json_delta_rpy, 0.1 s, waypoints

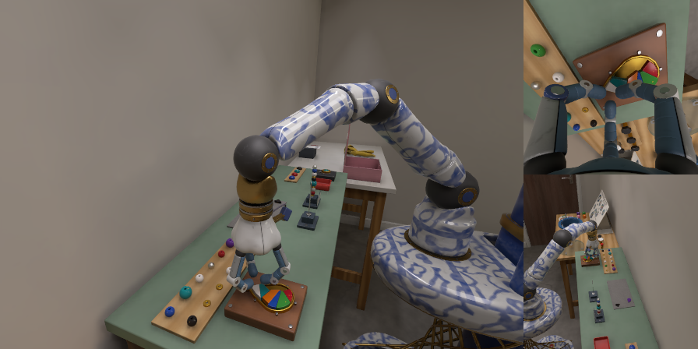R 503 337 49, 0 0 -100, -54 84 0, 17, tips 0 -16 133, 15 8 132, -15 8 133. Base. Camera 397 710 405, 24 -92 -32, -97 -25 1

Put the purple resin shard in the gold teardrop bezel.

{"arm": {"position": {"x": -0.5, "y": -0.4, "z": 6.0}, "rotation": {"roll": 0.1, "pitch": -0.2, "yaw": 0.2}, "grip": 0.15, "thumb": {"thumb_x": 0.0, "thumb_y": -2.6, "thumb_z": -0.1}, "index": {"index_x": 2.0, "index_y": 1.1, "index_z": 0.0}, "middle": {"middle_x": -2.0, "middle_y": 1.1, "middle_z": -0.1}}, "base": {"forward": 0.6, "left": 0.5, "turn_left": 0.0}}
